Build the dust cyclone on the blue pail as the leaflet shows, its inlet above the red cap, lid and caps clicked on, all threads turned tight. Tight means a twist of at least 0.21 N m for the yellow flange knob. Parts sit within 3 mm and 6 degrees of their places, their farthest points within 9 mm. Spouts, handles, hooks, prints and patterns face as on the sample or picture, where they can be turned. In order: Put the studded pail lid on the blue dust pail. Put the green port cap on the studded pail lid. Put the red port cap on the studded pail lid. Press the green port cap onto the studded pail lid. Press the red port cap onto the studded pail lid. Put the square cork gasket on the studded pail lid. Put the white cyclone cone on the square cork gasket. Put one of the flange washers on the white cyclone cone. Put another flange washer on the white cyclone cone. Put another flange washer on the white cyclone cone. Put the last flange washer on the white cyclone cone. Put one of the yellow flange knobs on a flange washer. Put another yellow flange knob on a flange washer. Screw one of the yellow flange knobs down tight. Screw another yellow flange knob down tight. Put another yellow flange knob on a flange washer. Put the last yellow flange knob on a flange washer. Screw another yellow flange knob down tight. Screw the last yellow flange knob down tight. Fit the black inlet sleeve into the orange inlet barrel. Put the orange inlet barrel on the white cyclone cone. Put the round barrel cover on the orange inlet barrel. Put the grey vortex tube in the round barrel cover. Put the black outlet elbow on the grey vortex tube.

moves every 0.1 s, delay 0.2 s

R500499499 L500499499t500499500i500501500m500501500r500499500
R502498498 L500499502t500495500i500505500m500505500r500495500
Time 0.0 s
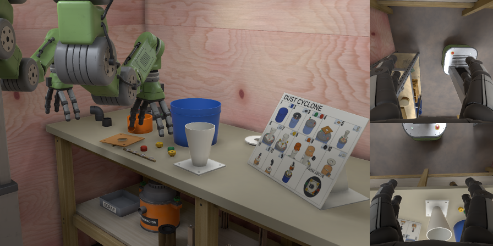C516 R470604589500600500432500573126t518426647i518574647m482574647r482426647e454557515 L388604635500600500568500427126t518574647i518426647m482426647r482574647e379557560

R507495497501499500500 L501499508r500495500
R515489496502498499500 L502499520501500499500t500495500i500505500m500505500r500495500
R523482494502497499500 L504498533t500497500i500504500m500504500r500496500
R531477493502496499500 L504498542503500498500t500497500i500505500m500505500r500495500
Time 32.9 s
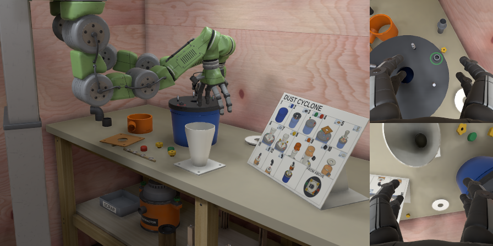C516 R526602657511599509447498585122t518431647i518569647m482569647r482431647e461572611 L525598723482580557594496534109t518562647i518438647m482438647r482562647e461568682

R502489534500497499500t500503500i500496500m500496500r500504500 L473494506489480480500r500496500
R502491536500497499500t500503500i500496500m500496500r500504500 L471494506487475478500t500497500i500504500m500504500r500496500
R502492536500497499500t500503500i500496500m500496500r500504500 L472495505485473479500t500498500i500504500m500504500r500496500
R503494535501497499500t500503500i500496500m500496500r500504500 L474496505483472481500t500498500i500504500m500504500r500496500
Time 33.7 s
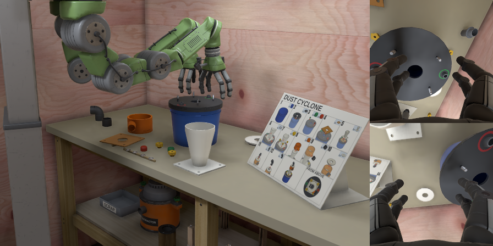C516 R530595688510599508439500579103t518440647i518558647m482558647r482442647e471558632 L504596727507598516536482592093t518555647i518446647m482447647r482553647e434570693

R502512525t500503500i500496500m500496500r500504500 L481513506486477495500t500497500i500504500m500505500r500495500
R502514517501499499500t500503500i500496500m500496500r500504500 L488514503491485497500t500497500i500504500m500505500r500495500
R501514512501499499500t500504500i500496500m500496500r500504500 L494512501497493499500t500496500i500504500m500505500r500495500
R501512506t500504500i500496500m500496500r500504500 L498506499t500496500i500504500m500505500r500495500
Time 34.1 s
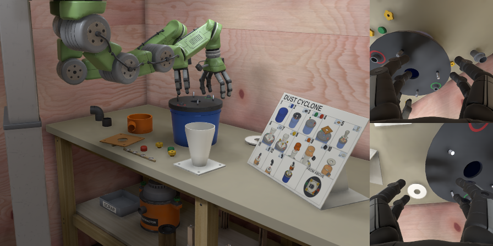C516 R531599700510599508437500578094t518444647i518554647m482554647r482446647e473555639 L497601729514599500502500600085t518551647i518451647m482452647r482547647e425571696

R500509501t500504500i500496500m500496500r500504500 Lt500496500i500504500m500505500r500495500
R499505499t500503500i500496500m500496500r500504500 Lt500496500i500505500m500505500r500495500
R499502498t500503500i500496500m500496500r500504500 L499500499t500496500i500505500m500505500r500495500
Rt500503500i500496500m500495500r500504500 Lt500497500i500505500m500505500r500495500
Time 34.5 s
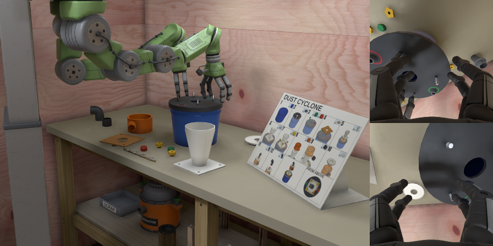C516 R531603702511599509436500577085t518448647i518549647m482550647r482451647e473556640 L496603729514599500500500600075t518547647i518455647m482458647r482541647e425572696

R500499498500500500500t500504500i500496500r500504500 Lt500496500i500505500m500505500r500495500
Rt500504500i500496500m500495500r500505500 Lt500495500i500505500m500505500r500495500
Rt500504500i500496500m500495500 Lt500495500i500505500m500505500r500495500
Rt500503500i500495500m500495500r500505500 L500498498t500495500i500505500m500505500r500495500
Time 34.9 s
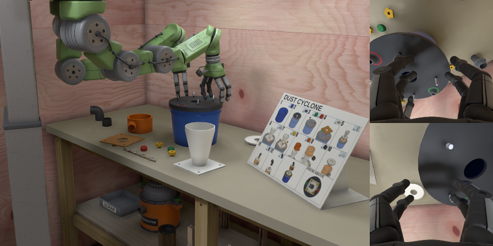C516 R531604702511599509436500577078t518452647i518545647m482548647r482455647e473556640 L496603730514599500500500600066t518543647i518460647m482462647r482537647e425572696

Rt500503500i500495500m500495500r500505500 L500498497t500495500i500505500m500505500r500495500
R500499498t500503500i500495500m500495500r500505500 Lt500495500i500505500m500505500r500495500
Rt500504500i500495500m500495500r500505500 Lt500495500i500505500m500505500r500495500e499489500
R499499498t500504500i500495500m500495500r500505500 Lt500495500i500505500m500505500r500495500e499489500
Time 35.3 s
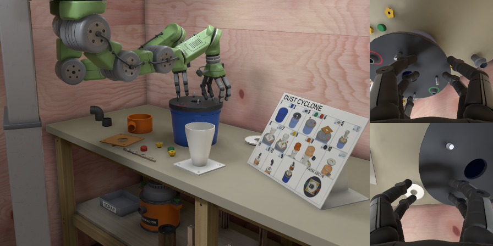C516 R532603702511599509436500577067t518456647i518540647m482542647r482461647e473556640 L497603729514599500500500600053t518536647i518467647m482469647r482530647e425572696

Rt500505500i500495500m500495500r500505500 Lt500495500i500506500m500505500r500495500
Rt500505500i500495500m500495500r500505500 L499499499t500495500i500506500m500505500r500495500
Rt500505500i500495500m500495500r500505500 Lt500495500i500506500m500505500r500495500
Rt500505500i500494500m500495500r500506500 Lt500494500i500506500m500505500r500495500
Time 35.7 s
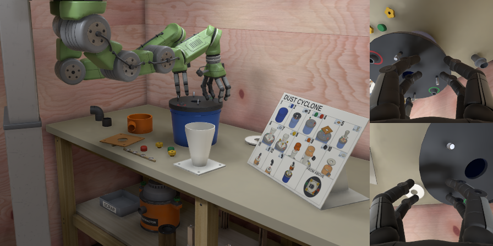C516 R532603701511599509436500577056t518462647i518534647m482537647r482466647e473556640 L497603729513599500500500600041t518529647i518473647m482474647r482525647e425571696

Rt500505500i500494500m500495500r500506500 Lt500494500i500506500m500505500r500495500
Rt500505500i500494500m500495500r500506500 Lt500495500i500506500m500505500r500495500
Rt500506500i500494500m500495500r500506500 Lt500494500i500506500m500505500r500495500
Rt500506500i500494500m500495500r500506500 Lt500495500i500506500m500505500r500495500
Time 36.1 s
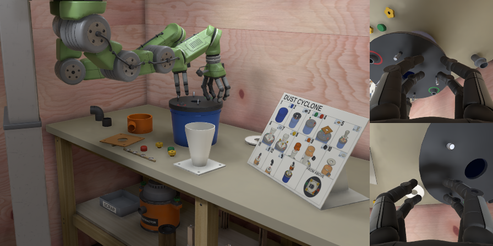C516 R532603701511599509436500577044t518468647i518528647m482531647r482473647e473556640 L497603729514599500500500600027t518522647i518480647m482480647r482519647e425571696

Rt500506500i500494500m500495500r500506500 Lt500495500i500506500m500505500r500495500
Rt500506500i500494500m500495500r500506500 Lt500495500i500506500m500505500r500495500
Rt500506500i500494500m500495500r500506500 Lt500495500i500506500m500506500r500495500
Rt500506500i500494500m500495500r500506500 Lt500495500i500506500m500506500r500494500
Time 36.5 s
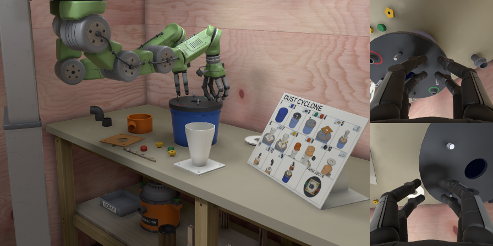C516 R532603701511599509436500577029t518475647i518521647m482525647r482480647e473556640 L497603729514599500500500600014t518516647i518486647m482486647r482513647e425571696

Rt500506500i500494500m500495500r500506500 Lt500495500i500506500m500506500r500494500
Rt500506500i500494500m500495500r500506500 Lt500495500i500506500m500506500r500494500
Rt500506500i500494500m500495500r500506500 Lt500495500m500505500
Rt500506500i500494500m500495500r500506500 Lt500495500
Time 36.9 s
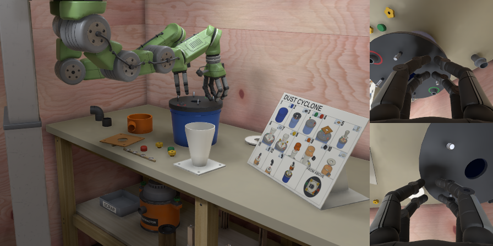C516 R532603701511599509436500577017t518482647i518515647m482520647r482485647e473556640 L497603729514599500500500600002t518511647i518492647m482492647r482508647e425571696

Rt500506500i500494500m500495500r500506500 Lt500496498i500507497m500507497r500492497
Rt500506500i500494500m500495500r500506500 Lt500487494i500519490m500520490r500480490
Rt500506500m500495500 Lt500494498i500509496m500510496r500490496
R499501498t500506500m500495500 L500501499t500496498i500506497m500507497r500493497
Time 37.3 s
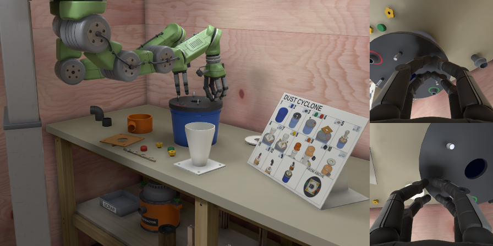C516 R532603701511599509436500577003t518489647i518508647m482515647r482492647e473556640 L497603729514599500500500600000t518507647i518495647m482494647r482506647e425571696

R499505498i500498499m500494499 L500505499t500497498i500505497r500494497
R500509498t500503499m500494500 L500509499t500497498i500505497m500506497r500494497
R500511498m500495500r500501499 L500512498r500494497
R499512498t500503498i500496498m500499499r500502498 L500513499r500494497
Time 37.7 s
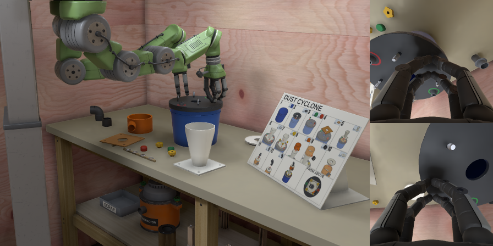C516 R532605701511599509436500577000t518494648i518507648m482509647r482495647e473557640 L497605729513599500500500600000t518507646i518495647m482494647r482506647e425572696

R499517498t500512495i500483493m500486493r500516492 L500515499t500493497i500511495m500512494r500488494
R499521498t500522488i500469482m500473483r500530482 L500519499t500483491i500525486m500526484r500474484
R500524498t500528483i500462474m500465476r500537474 L500522499t500475484i500536475m500537473r500463473
R500525498i500462474r500535474 L501523499498500501500t500475485
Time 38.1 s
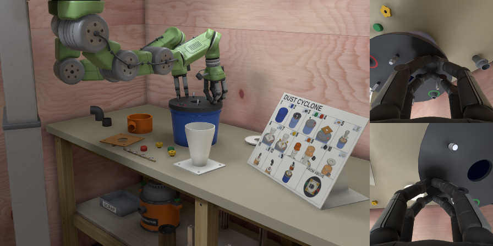C516 R532607701512599510436500577000t518496646i518506646m482507646r482497646e474557640 L497607729514599502500498600000t518507645i518496645m482495647r482505647e425574696

R500524498r500534475 Lt501475486i500535476m500537474
R500520498 L501518498i500535477
R500515498t500525484 L501513498
R500512498 L501510498
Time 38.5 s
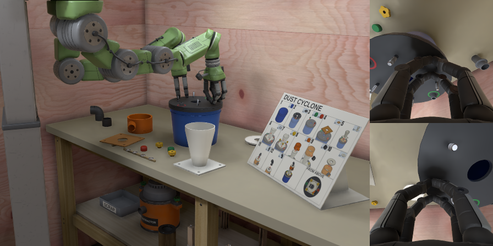C516 R532607701511599510436500577000t518496646i518506646m482507646r482498646e474557640 L497607729514599502501498600000t518506644i518497644m482495646r482505646e426574696

hold
L500510498t500475486
hold
hold
R500505498 L500504498
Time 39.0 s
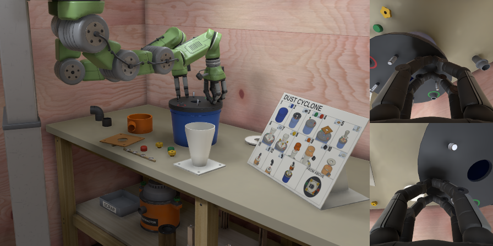C516 R532607701511599509436500577000t518496646i518506646m482507646r482498646e474557640 L497607729513599501501499600000t518506645i518497645m482495646r482505646e425573696

R500497497 L500496498
R500482496 L501486497
R499468492500501500500i500463475m500466477 L501475494500499498500m500536475r500464475
R499468478500504501500t500515490i500474484m500476485r500522484 L503475483500496497500t500485491i500524485m500525484r500475484
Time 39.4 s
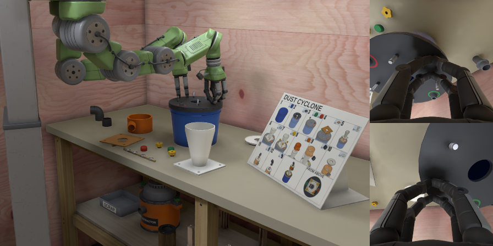C516 R532606701510599508436500577000t518496646i518506646m482507646r482498646e474557640 L497606729513599500501500600000t518506646i518496646m482495646r482505646e425573696

R501479463499507502500t500496498i500498496m500498496r500499496 L507480472500493497500t500503498i500500496m500502496r500499496
R504493451498509504500t500483501i500515500m500514501r500482501 L512484461500490496500t500516501i500483500m500484500r500516500e504500486
R506503446498510505500t500483501i500518501m500516502r500481502 L516486452500486495500t500516501i500481501m500482501r500518501e505505482
R507510445498511504500 L515490447499483495500e503507480
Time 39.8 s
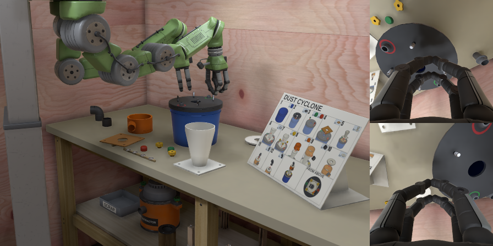C516 R533595687508599507444499583000t518490645i518507644m482509644r482493644e474555632 L501596719518598502491500600001t518510645i518494644m482493645r482508645e425568692

R506512445497511504500m500507501 L512492445498480495500r500508501e502505479
R505516446497510504500 L507497445497477496500e500506479
R504520450497510504500 L503503445495474496500e498506479
R503527459497508503500e501508488 L497512446494470497500e494510480
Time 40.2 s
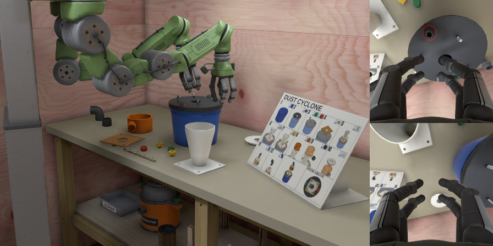C516 R536600664504600503458499591029t518477646i518522647m482522647r482478647e473560620 L507593696523597506462503592029t518523646i518478646m482477647r482523647e426570682

R503530470498506502500 L491520451493466499500e490510483
R501526483e499509493 L484531461491464501500e486514488
R500518493 L478539473491465503500e482517494
R499508499 L474544487492468505500
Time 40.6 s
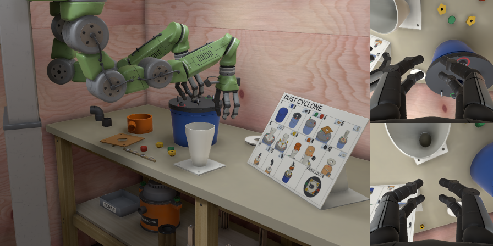C516 R537612650500600500466500594029t518477646i518523647m482523647r482478647e471565613 L503602674521597508423512562029t518523646i518478646m482477647r482523647e421575675

R498503500 L472547498492471506500
L473547506493476507500
L475548511494480508500
L479545513495485507500
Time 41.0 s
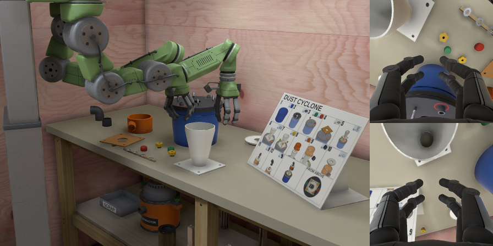C516 R537614650500600500466500594030t518477646i518523647m482523647r482478647e471566612 L492622672510599505403509522029t518523646i518478646m482477647r482523647e412581675

L484540513497489506500
L490529509498494504500
L494518505499497502500
L497508501
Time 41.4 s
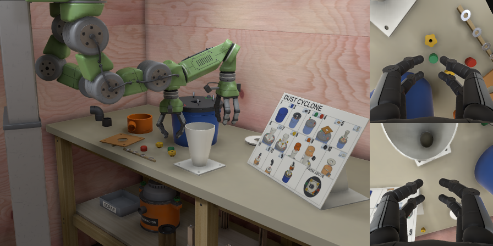C516 R537614650500600500466500594030t518477646i518523647m482523647r482478647e471566612 L485639677500600500400500504029t518523646i518478646m482477647r482523647e408586677

L499502500
hold
hold
hold
hold
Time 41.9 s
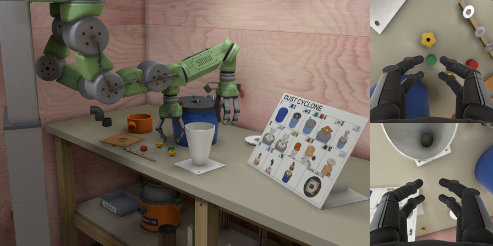C516 R537614650500600500466500594030t518477646i518523647m482523647r482478647e471566612 L484641678500600500400500503029t518523646i518478646m482477647r482523647e407587677

R499499501 L499500500
R498500501
R498500501
hold
L499499500
hold
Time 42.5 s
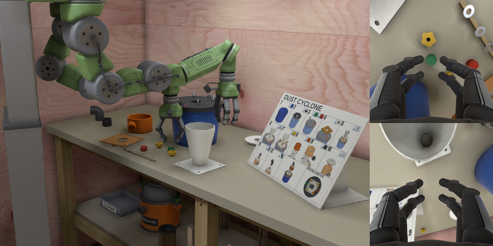C516 R537614651500600500466500594030t518477646i518523647m482523647r482478647e471566613 L484641678500600500400500503029t518523646i518478646m482477647r482523647e407587678

L499502500
L499507501
L499513501
L499519501
L500519500t500499500i500501500m500502500r500498500
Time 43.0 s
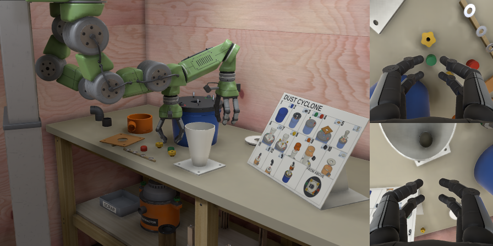C516 R537614651500600500466500594030t518477646i518523647m482523647r482478647e471566613 L484643678500600500400500503029t518523646i518478646m482477647r482523647e407588678

L500514500t500495499i500506499m500507498r500493498
L499508500t500496500i500504500m500505500r500495500
L499504500t500496500i500504500m500504500r500496500
Lt500497501i500503501m500503501r500497501
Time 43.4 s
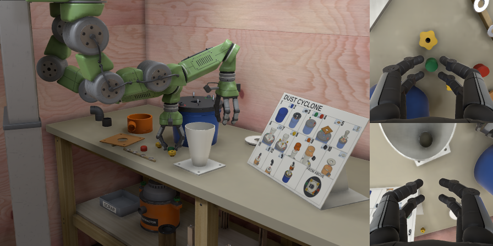C516 R537614651500600500466500594030t518477646i518523647m482523647r482478647e471566613 L484651678500600500400500503024t518520646i518480646m482481646r482519646e407591678

Lt500496500i500503500m500504500r500496500
Lt500496500i500504500m500505500r500495500
Lt500495500i500505500m500505500r500495500
Lt500496500m500505500r500495500
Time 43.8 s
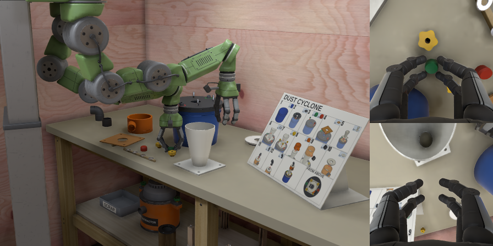C516 R537614651500600500466500594030t518477646i518523647m482523647r482478647e471566613 L484651678500600500400500503016t518516646i518484646m482485646r482515646e407591678

Lt500495500i500504500m500505500r500495500
Lt500495500i500505500m500505500r500495500
L499497499t500495500m500505500r500495500
L499494499t500501500i500499500m500505500r500495500
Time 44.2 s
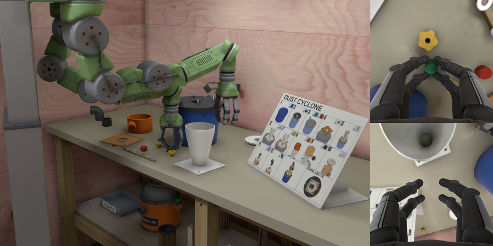C516 R537614651500600500466500594030t518477646i518523647m482523647r482478647e471566613 L484651678500600500400500503008t518512647i518488646m482489647r482511647e407591678

L499488500t500497498i500504498m500504498r500496498
L499481500t500494497i500509496m500509496r500492496
L501473496500499499500t500491496i500512495m500511494r500489494
R499499499500501500500 L504466490499498498500t500494498i500508497m500509496r500492496
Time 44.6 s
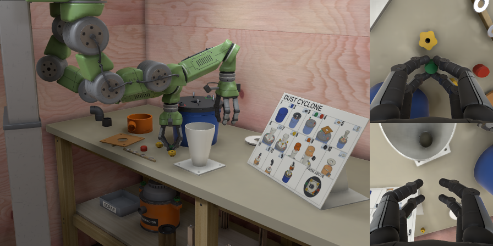C516 R537614651500600500466500594030t518477646i518523647m482523647r482478647e471566613 L484648678500600500400500504003t518509646i518490646m482492647r482507647e407589678

L509460486498498497500t500494498i500508497m500509496r500492496
R499499499500500500500 L514454485498498497500i500508497m500509496r500491496e515485498
L518452488497498497500t500494497i500509496m500510495e521486498
L522452493497497497500t499493497i500510496m500511495r500490496e526485499
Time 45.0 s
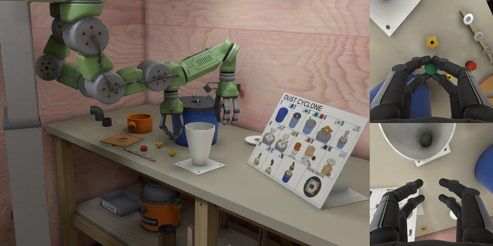C516 R537614651500600500467500594030t518477646i518523647m482523647r482478647e471566613 L487635675503600498400503501000t519508646i518492646m482493646r482506646e408584677

L525453500497497497500t499492497i500511495m500512495r500489495e529479501
Re503510502 L527454508497497498500e529472503
L528458516498497499500e533472506
L528463524499497499500
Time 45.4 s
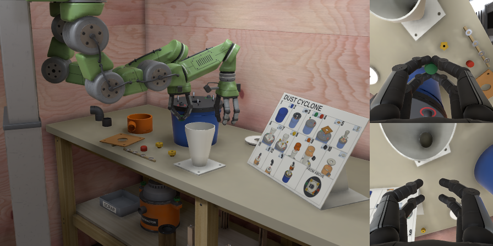C516 R537614650500600500467500594030t518477646i518523647m482523647r482478647e471566613 L497614671508600495400508497000t519507646i518492646m482493646r482506646e418577677

L528467531499498500500
L526473537500498501500t500492496i500512495m500513494r500488494
L524478542
L521483546501499501500
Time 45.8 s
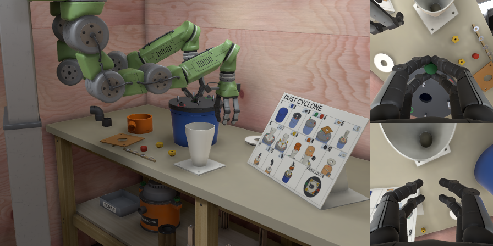C516 R537614650500600500467500594030t518477646i518523647m482523647r482478647e471569613 L511596683508599492401507492000t519507646i518492646m482494646r482506646e436561682

L519489549502500502500
Re502500501 L517494550502500502500e525481524
L514500551503500502500
L511505552503501502500
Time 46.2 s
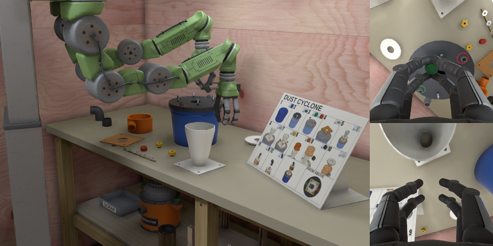C516 R537614650500600500467500594030t518477646i518523647m482523647r482478647e471569613 L520590704504600493400504492000t519506646i518494645m482494646r482506646e447551692

L508512547503501502500
L506518541503501501500
L503521531503501501500
L500518516
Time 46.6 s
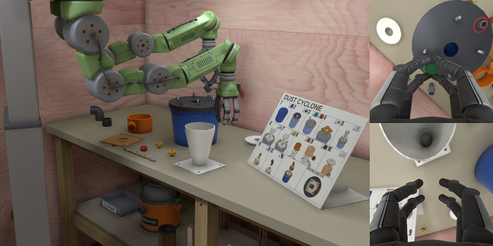C516 R537614651500600500467500594030t518477646i518523647m482523647r482478647e471569613 L525592723500600496400500492000t519506646i518494645m482494646r482506646e454549700

L499512506
hold
hold
hold
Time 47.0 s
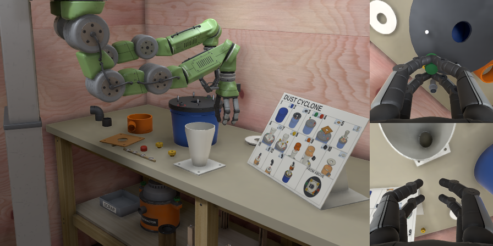C516 R537614651500600500467500594030t518477646i518523647m482523647r482478647e471569613 L526600732499600498400499493000t519506646i518494645m482494646r482506646e456552705

hold
hold
hold
L498499498
hold
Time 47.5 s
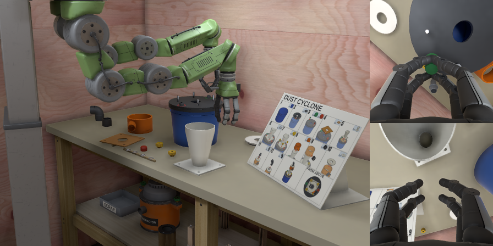C516 R537614651500600500467500594030t518477646i518523647m482523647r482478647e471569613 L526600732499600498400499493000t519506646i518494645m482494646r482506646e456552705

hold
hold
L498501500501500499500
L497503500501500498500
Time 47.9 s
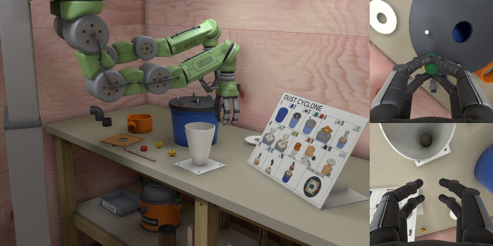C516 R537614651500600500467500594030t518477646i518523647m482523647r482478647e471569613 L526600732499600498400499493000t519506646i518494645m482494646r482506646e456552704

L496503500501500497500
L496502500500500497500
L497503499
L499504499
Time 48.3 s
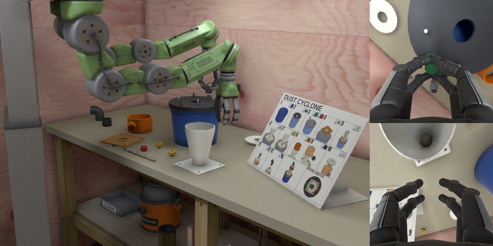C516 R537614651500600500467500594030t518477646i518523647m482523647r482478647e471569613 L525602732503600499400503493000t519506646i518494645m482494646r482506646e453556704

L499504499
L499503499
L499504499
L499505499
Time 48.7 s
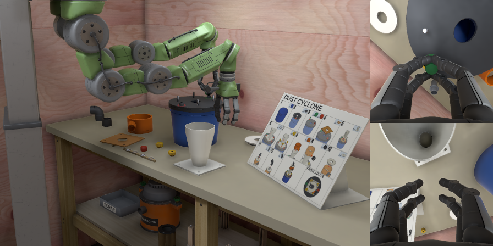C516 R537614651500600500467500594030t518477646i518523647m482523647r482478647e471569613 L525603732503600499400503493000t519506646i518494645m482494646r482506646e453557704

L498505499
L498505499
hold
hold
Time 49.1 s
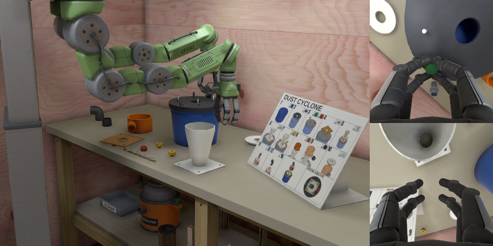C516 R537614651500600500467500594030t518477646i518523647m482523647r482478647e471569613 L525606732503600499400503493000t519506646i518494645m482494646r482506646e453558704

hold
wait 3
L498498500
hold
hold
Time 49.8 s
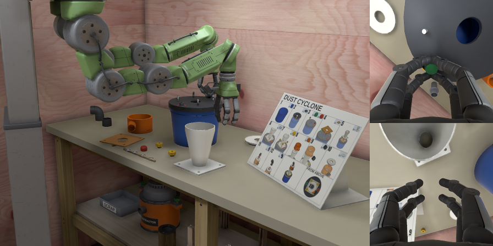C516 R537614651500600500467500594030t518477646i518523647m482523647r482478647e471569613 L525606732503600499400503493000t519506646i518494645m482494646r482506646e453559704

hold
R496494501 Lt499495497i500509496m500510495r500490495
R491488503500499500500 L499498499t499502499i500500499m500501498r500500498
R478484509500498501500 L499497499t499511501i500490501m500490500r500510501
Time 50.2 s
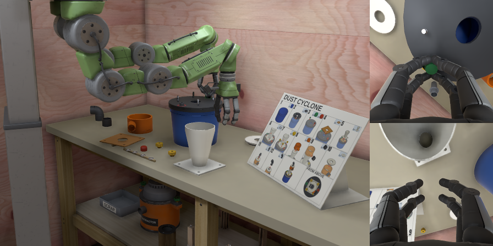C516 R537614651500600500467500594030t518477646i518523647m482523647r482478647e471569613 L525606732503600499400503493000t519506646i518494645m482494646r482506646e453559704

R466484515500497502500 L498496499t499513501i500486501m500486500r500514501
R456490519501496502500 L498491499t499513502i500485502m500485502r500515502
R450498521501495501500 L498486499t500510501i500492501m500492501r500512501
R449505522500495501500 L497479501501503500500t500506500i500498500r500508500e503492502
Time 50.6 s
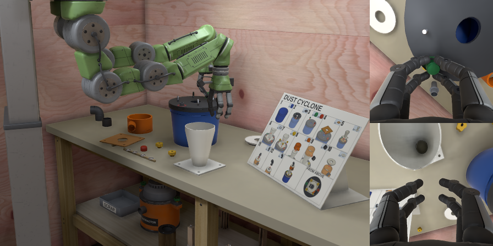C516 R529608655499600500464500593030t518477646i518523647m482523647r482478647e466566613 L525605732503600499400503493011t519514646i518487646m482487646r482512646e453558704

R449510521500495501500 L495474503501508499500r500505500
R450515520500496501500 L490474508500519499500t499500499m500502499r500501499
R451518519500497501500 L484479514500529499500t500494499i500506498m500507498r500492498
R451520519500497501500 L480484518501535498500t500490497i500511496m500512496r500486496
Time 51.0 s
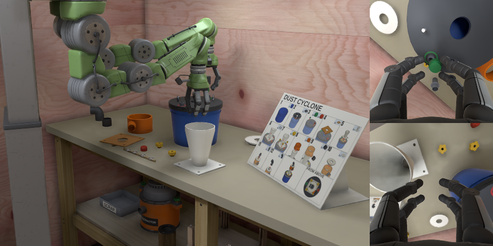C516 R507610664499600501457499590030t518477646i518523647m482523647r482478647e453568613 L524597733504600500400504499029t519524647i518480646m482479647r482524647e453555704

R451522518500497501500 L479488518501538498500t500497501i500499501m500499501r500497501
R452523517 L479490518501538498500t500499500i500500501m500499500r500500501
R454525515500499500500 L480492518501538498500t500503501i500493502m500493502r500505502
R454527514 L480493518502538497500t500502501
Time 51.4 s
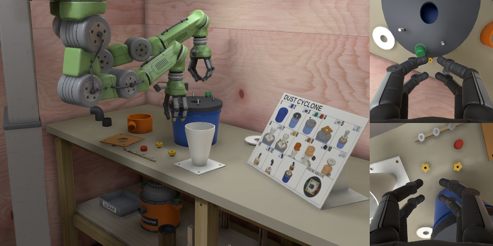C516 R484620674498600500453499588030t518477646i518523647m482523647r482478647e440575612 L516589742506600498416507553017t518518646i518485645m482485645r482516645e448554710

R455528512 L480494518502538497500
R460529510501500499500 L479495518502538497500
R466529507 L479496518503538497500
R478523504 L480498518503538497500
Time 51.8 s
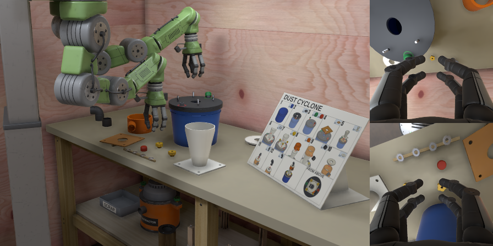C516 R464632680499600500453500588030t518477646i518523647m482523647r482478647e433581610 L507587750509599495459508591024t518520647i518480646m482481646r482520646e442556714

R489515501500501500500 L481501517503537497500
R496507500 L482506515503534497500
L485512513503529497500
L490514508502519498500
